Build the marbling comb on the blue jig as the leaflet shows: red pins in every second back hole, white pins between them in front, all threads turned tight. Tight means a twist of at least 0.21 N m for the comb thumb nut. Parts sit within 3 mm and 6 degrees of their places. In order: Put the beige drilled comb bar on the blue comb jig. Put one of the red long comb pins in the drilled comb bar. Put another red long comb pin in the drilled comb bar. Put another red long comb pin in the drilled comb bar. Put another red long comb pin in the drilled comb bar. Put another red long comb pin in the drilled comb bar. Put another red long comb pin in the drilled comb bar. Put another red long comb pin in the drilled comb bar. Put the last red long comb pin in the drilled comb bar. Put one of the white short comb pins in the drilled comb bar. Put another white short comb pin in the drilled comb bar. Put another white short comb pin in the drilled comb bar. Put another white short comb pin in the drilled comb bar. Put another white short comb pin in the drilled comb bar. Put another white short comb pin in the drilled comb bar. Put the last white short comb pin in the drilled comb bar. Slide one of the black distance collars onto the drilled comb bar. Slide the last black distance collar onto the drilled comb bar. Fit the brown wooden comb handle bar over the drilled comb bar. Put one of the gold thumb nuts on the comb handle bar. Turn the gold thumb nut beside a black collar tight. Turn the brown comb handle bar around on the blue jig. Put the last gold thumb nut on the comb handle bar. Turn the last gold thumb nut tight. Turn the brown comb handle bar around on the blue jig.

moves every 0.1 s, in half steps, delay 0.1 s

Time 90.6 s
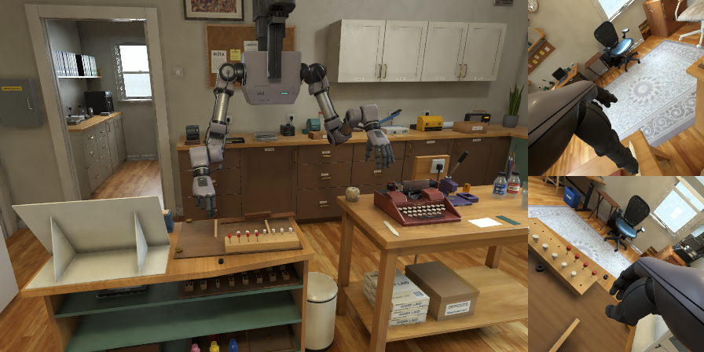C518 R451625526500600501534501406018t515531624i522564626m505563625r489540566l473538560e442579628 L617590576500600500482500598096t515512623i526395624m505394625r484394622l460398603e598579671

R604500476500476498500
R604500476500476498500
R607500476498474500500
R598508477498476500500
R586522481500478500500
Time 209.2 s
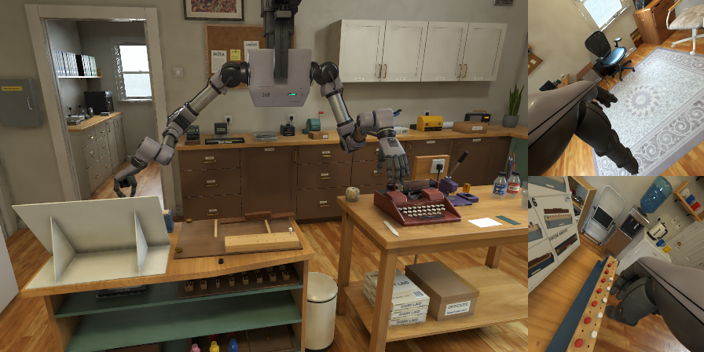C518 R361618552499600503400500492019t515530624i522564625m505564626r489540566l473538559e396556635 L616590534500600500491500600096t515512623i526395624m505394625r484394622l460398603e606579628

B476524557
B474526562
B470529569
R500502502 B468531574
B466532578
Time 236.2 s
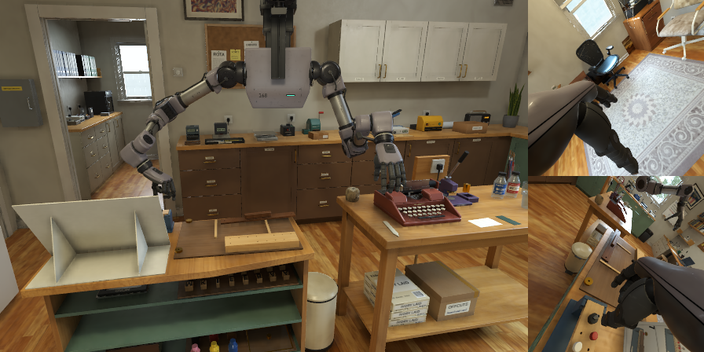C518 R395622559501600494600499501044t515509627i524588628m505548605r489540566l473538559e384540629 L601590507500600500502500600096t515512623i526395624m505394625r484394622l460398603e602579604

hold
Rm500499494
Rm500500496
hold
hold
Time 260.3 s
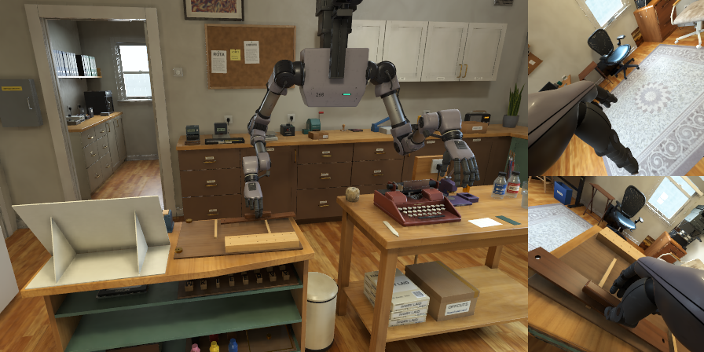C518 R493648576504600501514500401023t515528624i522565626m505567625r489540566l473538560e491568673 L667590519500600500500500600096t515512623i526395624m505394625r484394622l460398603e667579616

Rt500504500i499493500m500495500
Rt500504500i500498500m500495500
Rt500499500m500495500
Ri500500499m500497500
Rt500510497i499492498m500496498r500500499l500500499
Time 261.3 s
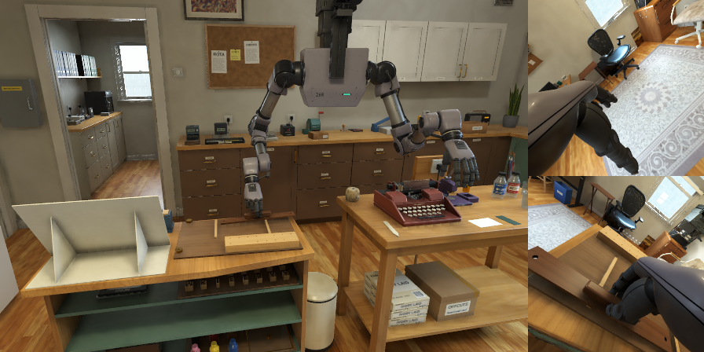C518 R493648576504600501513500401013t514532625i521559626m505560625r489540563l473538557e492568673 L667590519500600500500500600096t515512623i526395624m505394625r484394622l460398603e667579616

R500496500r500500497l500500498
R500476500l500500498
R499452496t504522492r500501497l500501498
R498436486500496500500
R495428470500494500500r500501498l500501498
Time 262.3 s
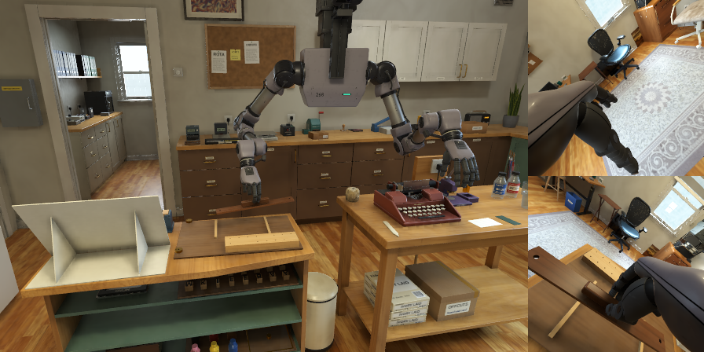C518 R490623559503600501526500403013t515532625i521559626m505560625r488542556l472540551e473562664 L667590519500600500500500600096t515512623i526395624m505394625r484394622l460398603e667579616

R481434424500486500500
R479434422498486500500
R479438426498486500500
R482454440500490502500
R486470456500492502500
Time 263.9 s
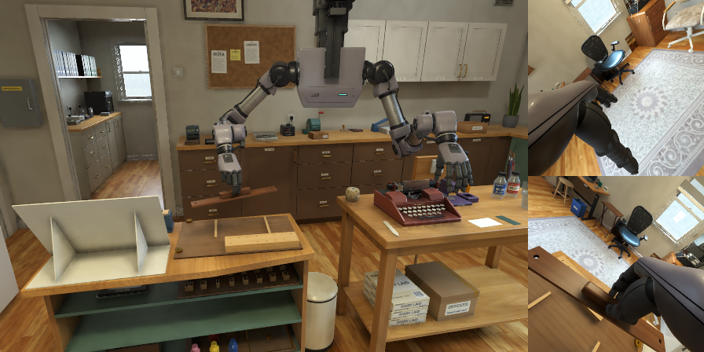C518 R468604534502600501533500406013t515532625i521559626m505560625r488542556l472540551e454559637 L650590503500600500508500600096t515512623i526395624m505394625r484394622l460398603e657579599

R500500500 B551463439
B553460436
B552460436
B551461437
B547465442
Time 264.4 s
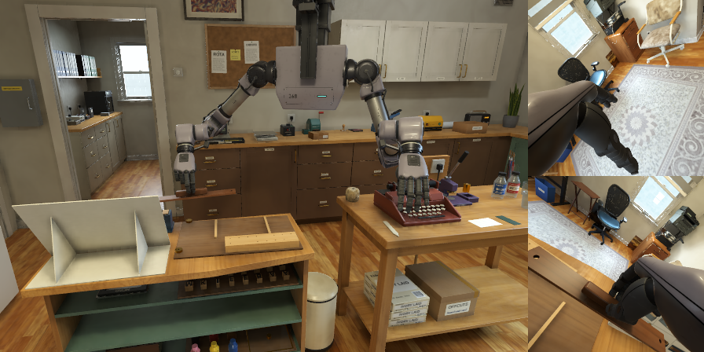C518 R425604536502600500511500401013t515532625i521559626m505560625r488542556l472540551e435559640 L596590465500600500530500595096t515512623i526395624m505394625r484394622l460398603e624579557

B542469449
B536474456
B528480467
B520486476
B509494489
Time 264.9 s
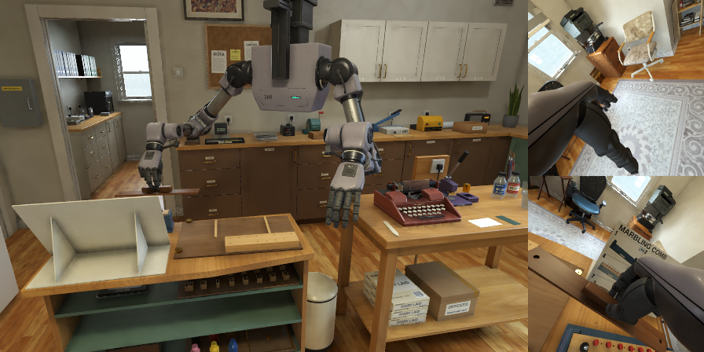C518 R392604545502600500493500400013t515532625i521559626m505560625r488542556l472540551e420559645 L547590444500600500547500588096t515512623i526395624m505394625r484394622l460398603e591579530

hold
hold
hold
hold
hold
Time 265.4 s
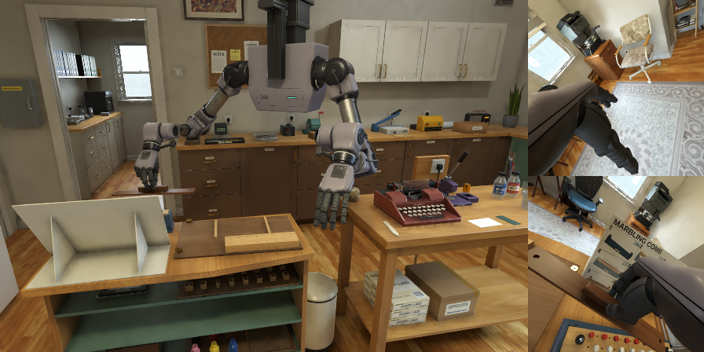C518 R389604546502600500491500400013t515532625i521559626m505560625r488542556l472540551e419559646 L542590443500600500549500587096t515512623i526395624m505394625r484394622l460398603e588579527

Ri499486494m500492496r500501500
hold
hold
hold
R482480503500496500500
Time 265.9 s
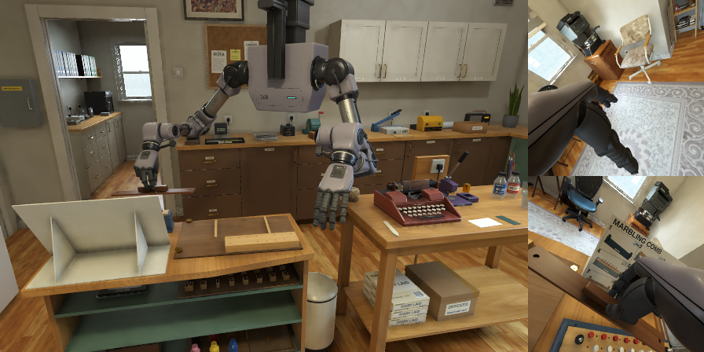C518 R389604546502600500491500400013t515532625i521559625m505560625r488543556l472540551e419559646 L542590443500600500549500587096t515512623i526395624m505394625r484394622l460398603e588579527

R459468507500492500500
R427488512500486502500
R409524515500480502500
R399542515498478502500
R397544515498478502500
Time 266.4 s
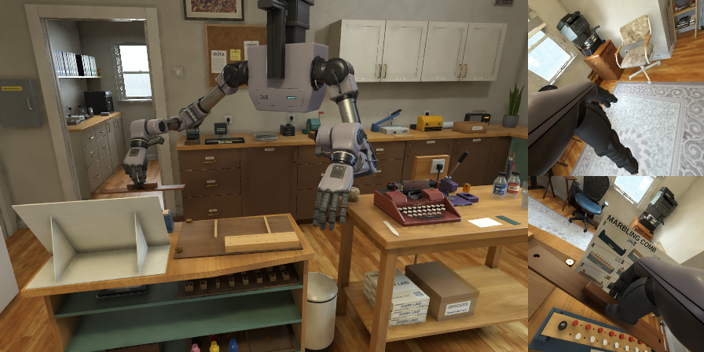C518 R375603549501600501501501400013t515532625i521559625m505559625r488543556l472540551e410551644 L542590443500600500549500587096t515512623i526395624m505394625r484394622l460398603e588579527

R405548516500480502500
R419552514500484502500
R451554508500490502500
R476554504500494502500
R492538501
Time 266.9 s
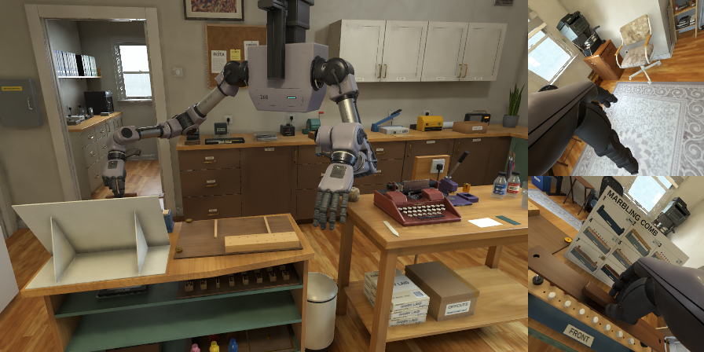C518 R353616552501600499517499401013t515532625i521559625m505559625r488543556l472540551e408556626 L542590443500600500549500587096t515512623i526395624m505394625r484394622l460398603e588579527

R498520500
R498508502
R500506500
R500504500
R500504500
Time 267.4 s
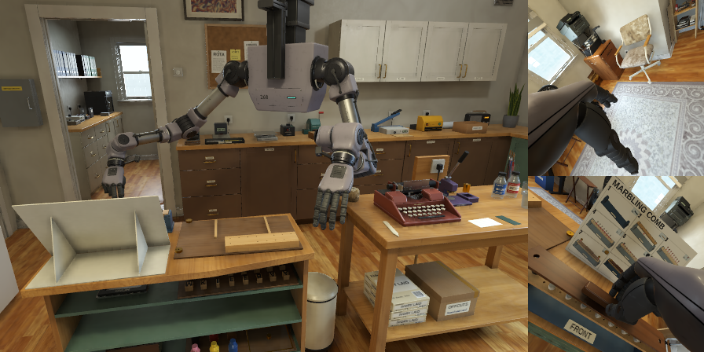C518 R352622552500600500518500402012t515532625i521559625m505559625r488543556l472540551e409558622 L542590443500600500549500587096t515512623i526395624m505394625r484394622l460398603e588579527

hold
hold
hold
R500498500497500505500
R500496502493500507500
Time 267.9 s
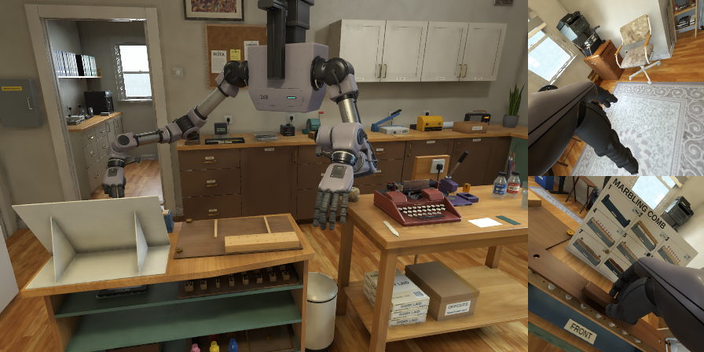C518 R352623552500600499518500402013t515532625i521559625m505559625r488543556l472540551e409558622 L542590443500600500549500587096t515512623i526395624m505394625r484394622l460398603e588579527

R503496504491500508500
R502498502493502505500
hold
R500500500498500500500
hold
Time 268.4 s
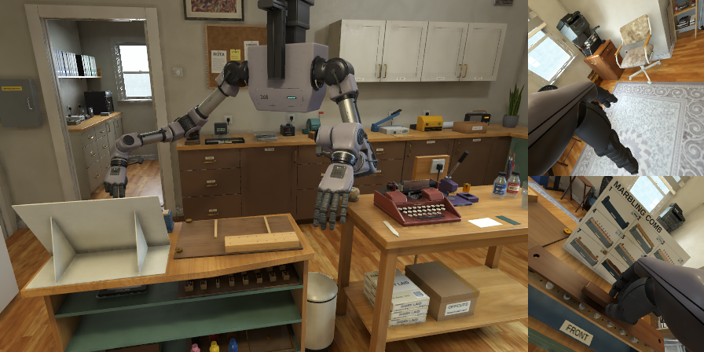C518 R353622552495600494517495402013t515532625i521559625m505559625r488543556l472540551e410558628 L542590443500600500549500587096t515512623i526395624m505394625r484394622l460398603e588579527

hold
hold
R500498498506500499500
R499496496512498500500i499485495m500493497
R499498496
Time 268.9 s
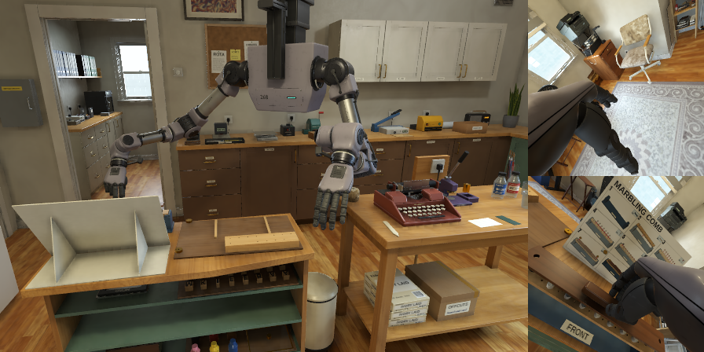C518 R352622552495600497518498402013t515532625i521559625m505559625r488543556l472540551e410558627 L542590443500600500549500587096t515512623i526395624m505394625r484394622l460398603e588579527

R500504500
R500508502
R500508500
hold
R500502500
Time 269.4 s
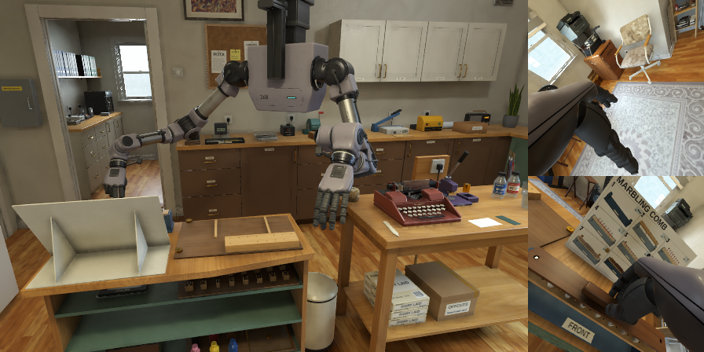C518 R352624552495600499518500402013t515532625i521559626m505560625r488543556l472540551e410559625 L542590443500600500549500587096t515512623i526395624m505394625r484394622l460398603e588579527

hold
hold
R500492502500500498500
R498486502497500496500
R498486502495500497500
R500490500495500497500
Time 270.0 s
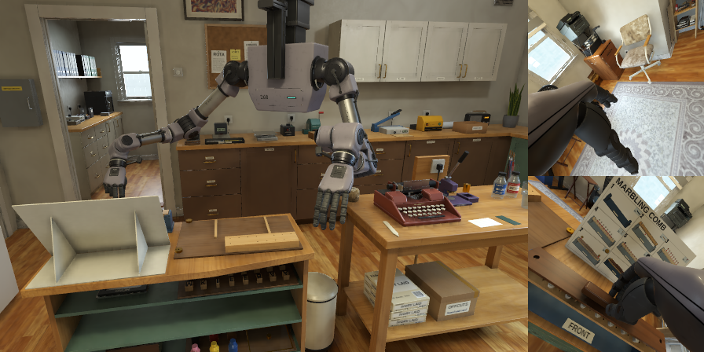C518 R352622552496600498518499402013t515532625i521559626m505560625r488543556l472540551e409558625 L542590443500600500549500587096t515512623i526395624m505394625r484394622l460398603e588579527

R500494500
R498496500
hold
hold
hold
R500502500502502500500
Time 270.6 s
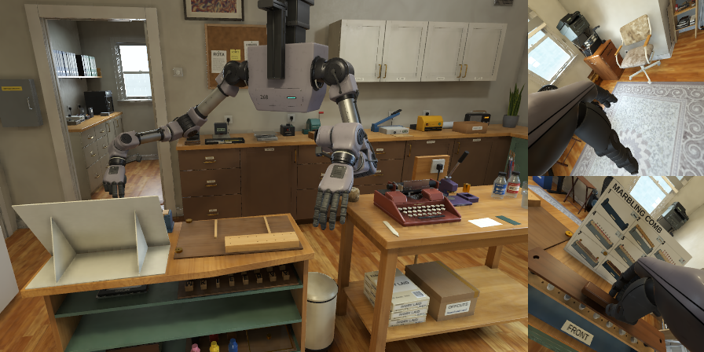C518 R352621552498600496518497402013t515532625i521559626m505560625r488543556l472540551e409557626 L542590443500600500549500587096t515512623i526395624m505394625r484394622l460398603e588579527

R500504498
hold
hold
R500500502502500502500
hold
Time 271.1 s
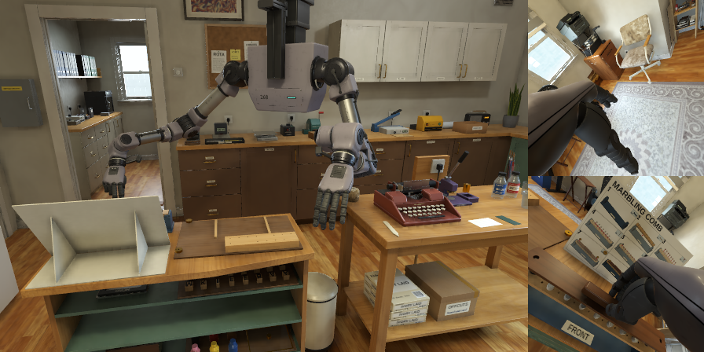C518 R352622552497600497517498402013t515532625i521559626m505560625r488543556l472540551e409558625 L542590443500600500549500587096t515512623i526395624m505394625r484394622l460398603e588579527

R502500500500500500500
hold
hold
R498500500
R498502500
R500504500
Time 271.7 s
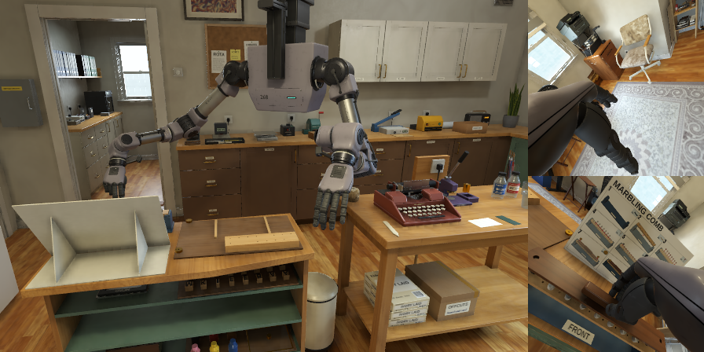C518 R352622552497600498517498402013t515532625i521559626m505560625r488543556l472540551e409558626 L542590443500600500549500587096t515512623i526395624m505394625r484394622l460398603e588579527

R500506500
R500506500
R500506498
R500506500
R500502500
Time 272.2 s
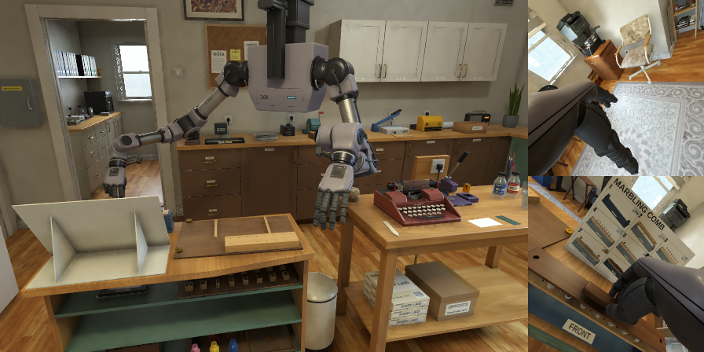C518 R352623552497600498517498402013t515532625i521559626m505560625r488543556l472540551e410559625 L542590443500600500549500587096t515512623i526395624m505394625r484394622l460398603e588579527

hold
Ri499484494m500494498
R500500500
R500508500
R500514500
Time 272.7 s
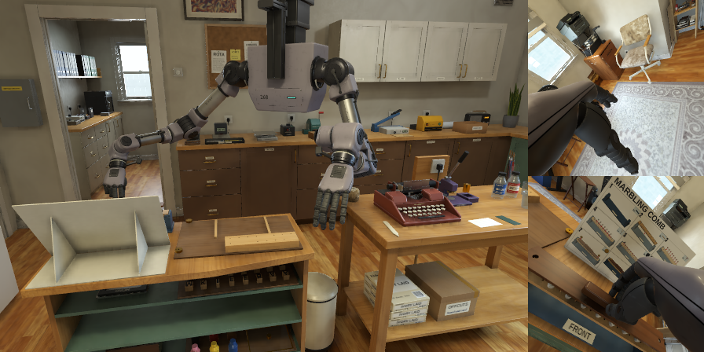C518 R352624552497600498517498402013t515532624i521559626m505560625r488543556l472540551e410559624 L542590443500600500549500587096t515512623i526395624m505394625r484394622l460398603e588579527

R500516500
R498514500
hold
R500504500
R502502500
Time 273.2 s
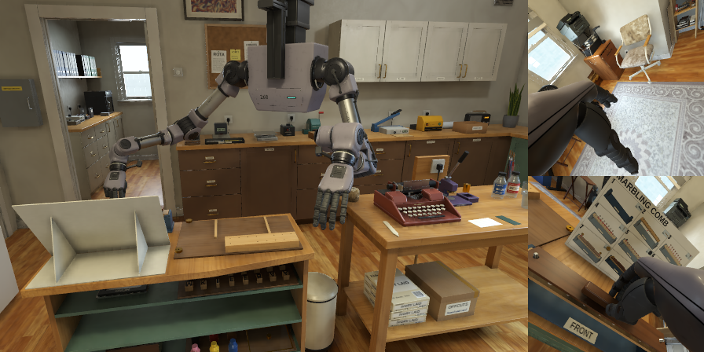C518 R352627552497600498517498402013t515532624i521559626m505560625r488543556l472540551e410560622 L542590443500600500549500587096t515512623i526395624m505394625r484394622l460398603e588579527

hold
hold
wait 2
Rt502511497i499492497m500497499
Rt501500500i500499500m500499500
Rt500499500i500501500m500501500
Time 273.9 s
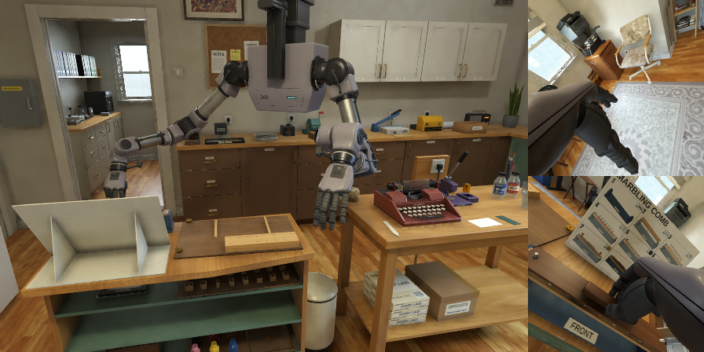C518 R352627552497600498517498402013t515532625i521559626m505560625r488543556l472540551e410560622 L542590443500600500549500587096t515512623i526395624m505394625r484394622l460398603e588579527

hold
Rt500500499i500501500m500502500
Ri500501500
Rt500496500i501505500m500505500
Rt500492500i501510499m500508500r500498504l500499504
Rt500493500i501508499m500506500r500499505l501498505
Rt500498500r500499505l500498506
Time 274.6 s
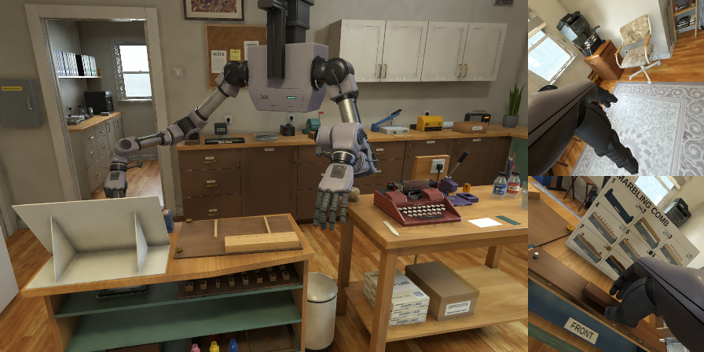C518 R352627552497600498517498402025t515526624i522565626m505566626r488543557l472539552e410560622 L542590443500600500549500587096t515512623i526395624m505394625r484394622l460398603e588579527

Ri500501500r500499505l500499505
Rr500499505
Rr500499504
Ri500499500
R500482500t500497500i500503500m500504500
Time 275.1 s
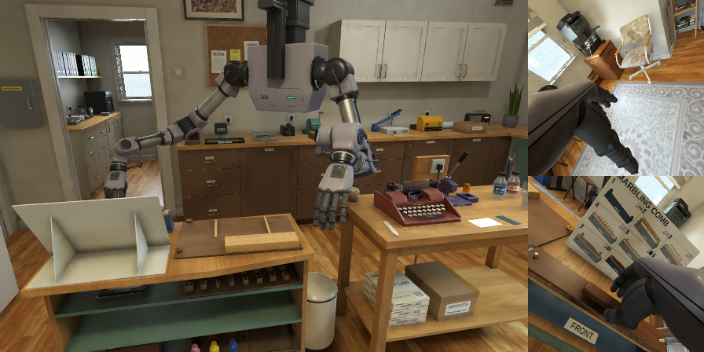C518 R352627552497600498517498402031t515524624i523570625m505569626r489541565l473538559e410560622 L542590443500600500549500587096t515512623i526395624m505394625r484394622l460398603e588579527

R504454501498498498500t500496500i500504500m500505500
R526448510500490500500
R563466522502480500500
R592490529502472498500
R603508531502468498500
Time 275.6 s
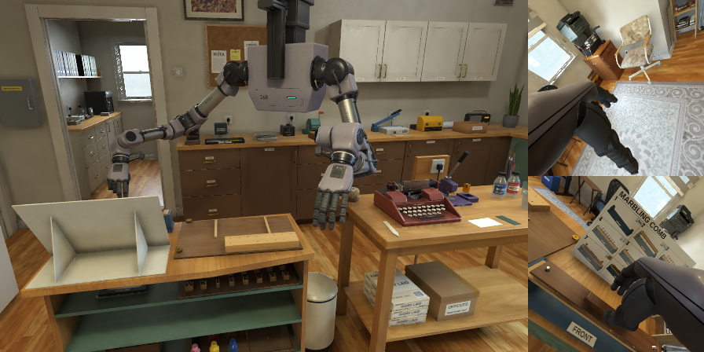C518 R359618554497600498525499403039t515520624i523574625m505574626r489540566l473538559e409556633 L542590443500600500549500587096t515512623i526395624m505394625r484394622l460398603e588578527

R607516533502464498500
R609518532502464498500
R607518533502466498500
R607518533502466498500
R603522531502466498500
